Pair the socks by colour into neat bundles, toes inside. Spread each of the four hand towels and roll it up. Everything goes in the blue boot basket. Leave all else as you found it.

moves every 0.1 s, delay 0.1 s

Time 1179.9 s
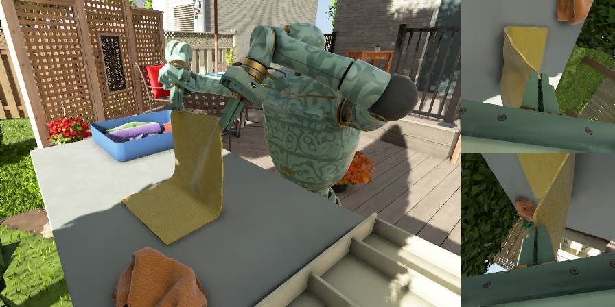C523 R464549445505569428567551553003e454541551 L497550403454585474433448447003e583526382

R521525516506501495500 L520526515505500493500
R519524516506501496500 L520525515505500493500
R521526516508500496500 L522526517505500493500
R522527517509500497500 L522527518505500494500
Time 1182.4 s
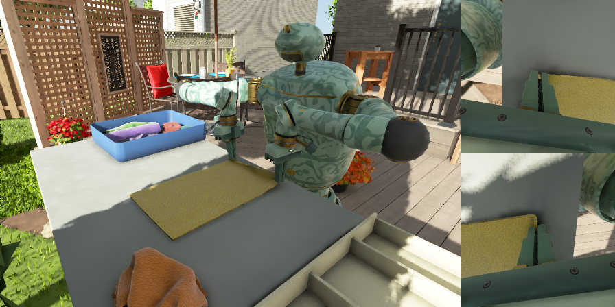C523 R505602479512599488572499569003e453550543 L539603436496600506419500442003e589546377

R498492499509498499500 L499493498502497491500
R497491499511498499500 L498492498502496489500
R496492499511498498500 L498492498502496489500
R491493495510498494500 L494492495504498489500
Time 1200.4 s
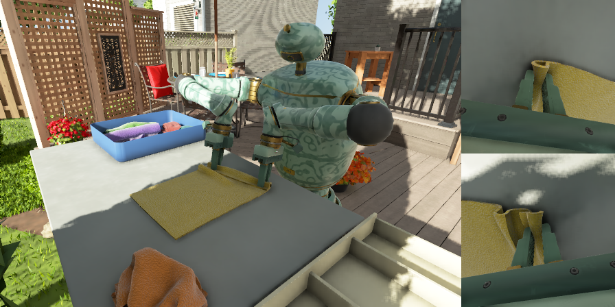C523 R489605463486598483554522581011e456542531 L526606434486597483439478424013e573539383

R500500500500500500497 L500500499500500500495
hold
hold
L500500500500500500494
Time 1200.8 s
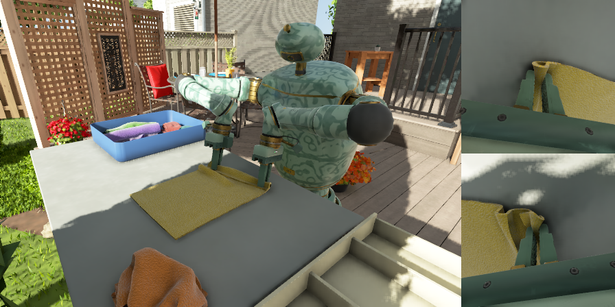C523 R489605463486598483554522581007e456542531 L526606434486597483439478424012e573539383

R500500500 L500500500500500500494
R500500500500500500495
R500500500500500500495
hold
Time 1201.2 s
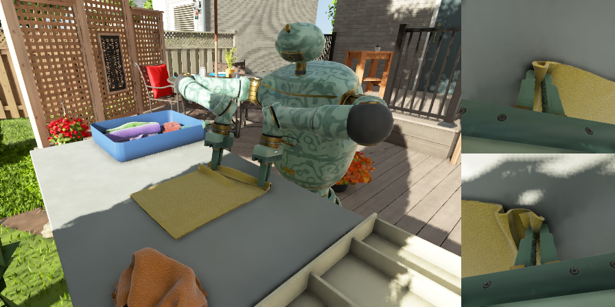C523 R489605463486598483554522581007e456542531 L526606434486597483439478424012e573539383

R500501500
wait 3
R503499503501503500500 L501498500501502500500
R507497506503506499500 L502496501503504499500
R509496508504506499500 L503496501504505498500
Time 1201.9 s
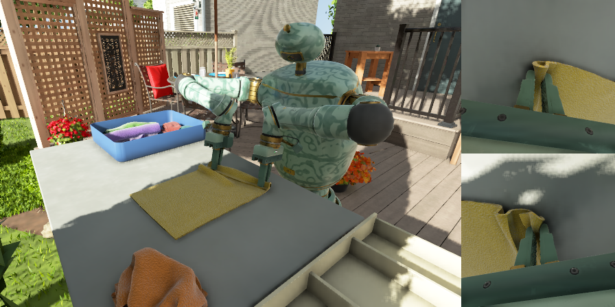C523 R490605464486598485557521579007e456542530 L526606434485598484437479425011e575539382

R509496508503506499500 L504496501503505498500
R511497508502506498500 L504496502503505498500
R512498508502505497500 L504498503502506497500
R512499509502505496500 L505499502502506497500
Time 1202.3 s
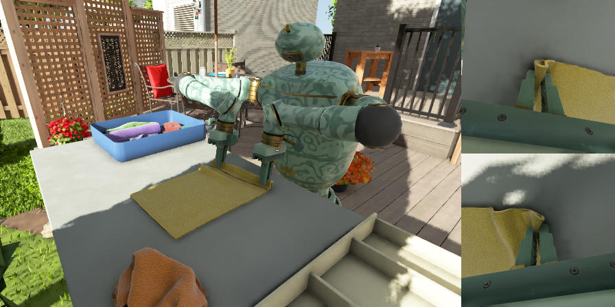C523 R494604467487599490564516575007e456541529 L527604434488599490431485429011e577540381

R512499509502505496500 L505499502502505497500
R512499508502505496500 L505499502502505497500
R511499508502505497500 L504498502501505497500
R507499505
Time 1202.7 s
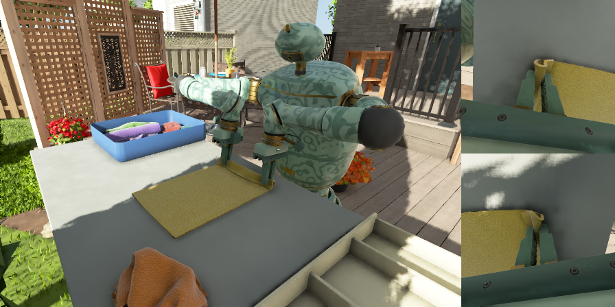C523 R499603471492599494571510570007e456543529 L529604435492599494425490435011e578541380

R503500502501501499500
R501500501 L501500500
hold
hold
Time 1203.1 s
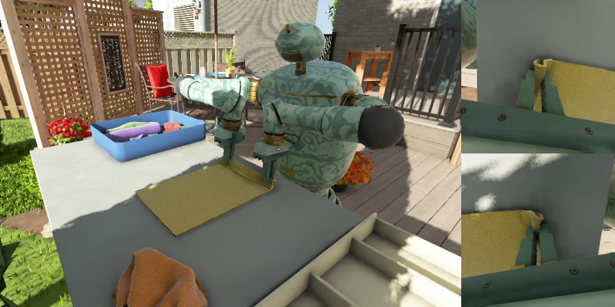C523 R500603472493600495572508569007e456543528 L530604435493600494424491436011e578540381

hold
R500494499504500494500 L499494500506500493500
R499489499508500489500 L497489499511500487500
R498490498508500489500 L496489498510500488500
R498492497507501490500 L497491498507500491500
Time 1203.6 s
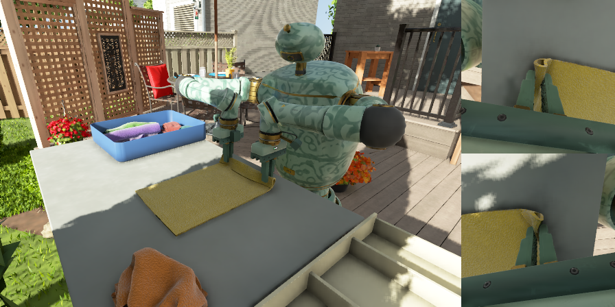C523 R500600471504600503572495569006e456543529 L529601435505600504423506436011e578540381

R497493498507500491500 L497493498506500493500
R496494498506500492500 L497494497506500493500
R496497497506500493500 L496496497507500492500
R496499496506500492500 L495498496506500492500
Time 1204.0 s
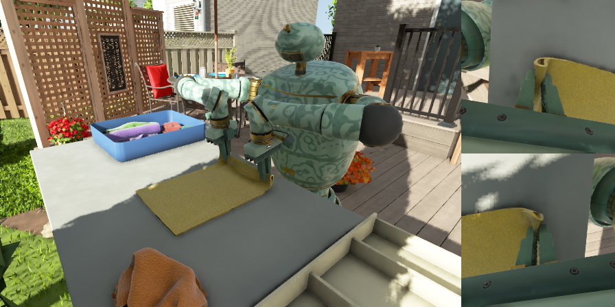C523 R498597470517598513571479567006e456543527 L527598433517598514425522438011e576539381

R495500496506500492500 L495500496506500492500
R493500495507500492500 L494501495506500492500
R491503493508500491500 L492504493508500491500
R489507491508500489500 L490506492509500490500
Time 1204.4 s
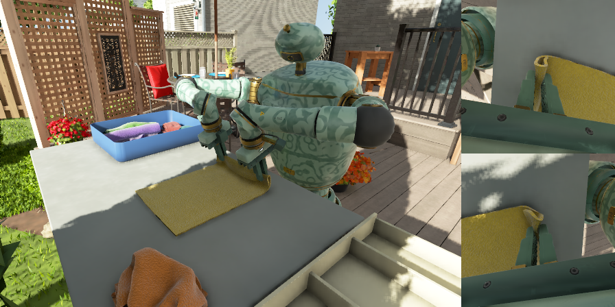C523 R495598467529593523567463565006e457544523 L525598431530593523429538441011e572541383

R491507493506500492500 L491507494507500492500
R494506496504500495500 L494506496504500495500
R497504497503500497500 L497504497502500496500
R496504498502500498510 L497504496501500497510
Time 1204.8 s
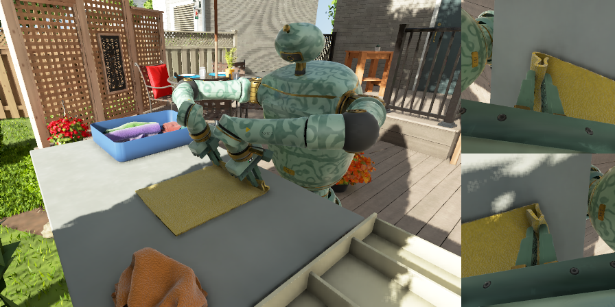C523 R492601464540587531562450561006e459546518 L521601429540586532434551445011e567544385

R496503497499500501500 L496503497499500501504
R496501497496500505516 L496501497496500506519
R496499497495500507500 L496500496494500507500
R496499496495500507505 L496499497494500507524
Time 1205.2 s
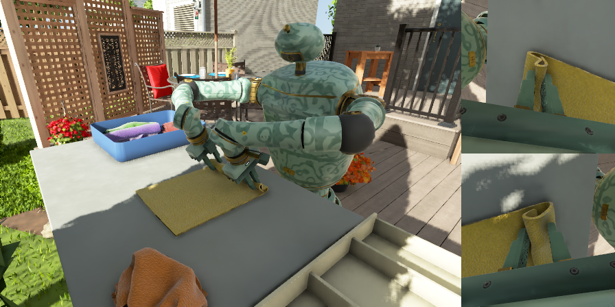C523 R490602463537589529564454562030e459546519 L519603427537588529432547444020e568545385

R494500496496500506500 L495499496495500506500
R494499496497500504505 L494498495497500504505
R494498495497500503500 L494498495498500503500
R493498495497500503504 L493499495497500503504
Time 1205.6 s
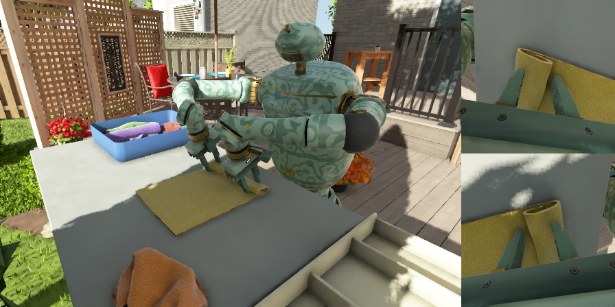C523 R487602461530593523567462564040e459545519 L517602425530592524429538441040e568544385

R492498493496500505500 L492498493496500505500
R490497492495500507500 L490497492495500507500
R493494494494500507500 L493494495494500507500
R496490497494500508505 L497490498494500507505
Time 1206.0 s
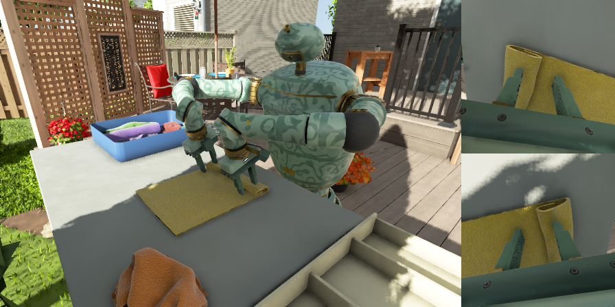C523 R483601458522596517569472566044e459543520 L513602422523596518426529439044e569543385

R498488499494500508500 L499488499494500508500
R500489500493500508500 L500489499493500509500
R505492503492500509500 L504492503492500510500
R509493508491500511500 L509494508491500511500
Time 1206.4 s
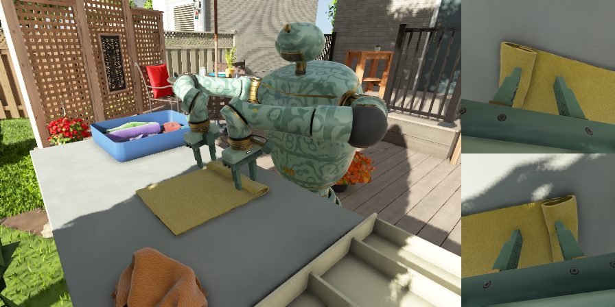C523 R483596457510599507572488568049e458539524 L512597421510599508423513437049e573539383

R512493510491500512500 L512494510491500511500
R512493509491500512503 L513494510491500511503
R512494509491500511500e500489508 L512494510491500511500
R512494509491500511500e500489507 L511494509491500511500
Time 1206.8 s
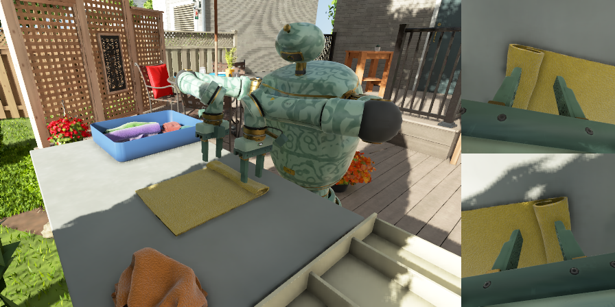C523 R487594461492599493572511568052e457536529 L517595425492600494423490437052e578536381

R508496506495500507500 L508496506495500507500
hold
hold
hold
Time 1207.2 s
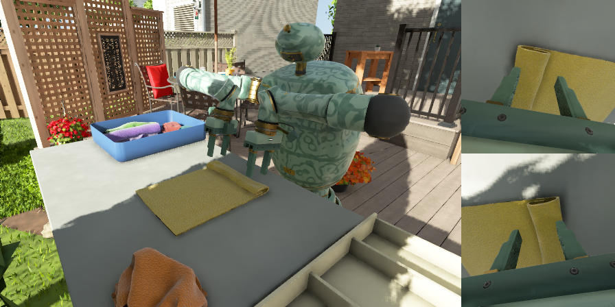C523 R490593463483598486571521567052e457534529 L520593427484598488425480438052e579535381

hold
hold
hold
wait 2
R504506503501500499500 L503507503500500499500
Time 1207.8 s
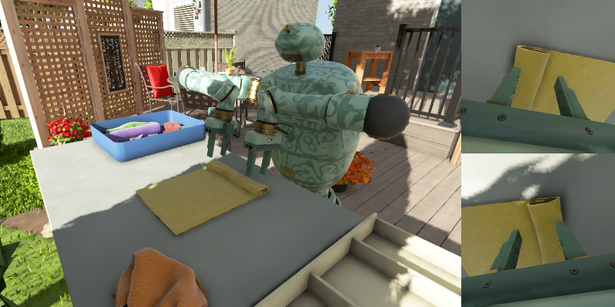C523 R490593463484598487571521567052e457534529 L519593427484598488424480438052e579535381

R507512505502500498497 L506514505501500497500
R508515506502500497500 L507516506502499497500
R508515506502500497500 L506514506502499498500
R505514504 L504514504
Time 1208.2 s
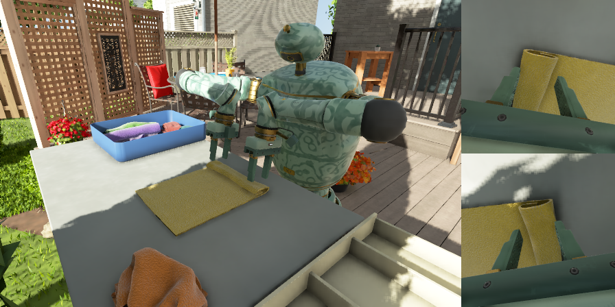C523 R493598465487599489572517568049e456539529 L522599429488599490424484437052e578538381

R502513501 L502513501
R500512500 L501513501
R500512501500500500494 L500512501500500500493
R499508500500500501500 L499507500499500501500e499509499
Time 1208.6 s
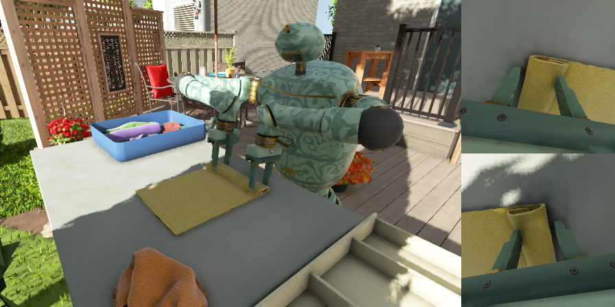C523 R493604466488599490572516568049e456542528 L522605430488599490424485437052e577542381

R498502499499499502490 L499502498498500502488
R498500498498500502500 L498501498498500502500
R498500499498500502492 L498501498498500502492
R498501498498500502500 L498501498498500502500
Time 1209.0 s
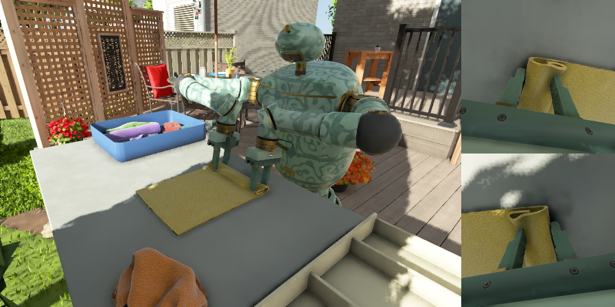C523 R493605465485598488571519568030e456542528 L521606429485598487425481437031e577543381

R498501498498500502495 L498501498499500502495
R497500498499500502500 L497501498499500502500
R497500499499500502494 L498500498499500501493
R498500499 L498500498499500501500
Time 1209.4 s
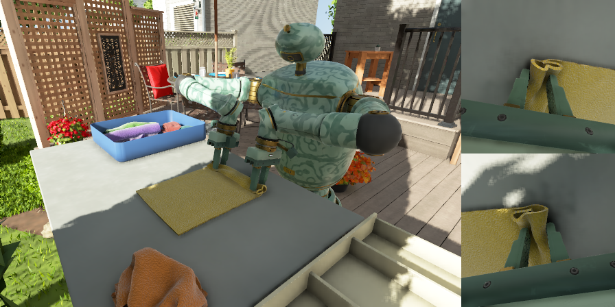C523 R492605464482597485570523567020e456542528 L520606428482597485425477438021e577543380

R498500499499500501494 L499501498499500501494
R498500498 L499501498499500501500
R498500499500500501500 L498500498
R498500499500500501500 L499500498499500500500
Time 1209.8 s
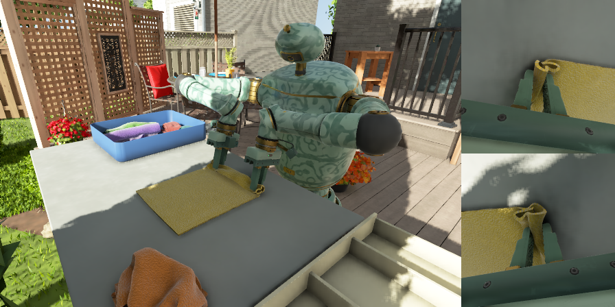C523 R491605464481597484570525567015e456542528 L520606428481597484426475438016e577544380

hold
hold
R500501500500500500494 L500501499500500500494
hold
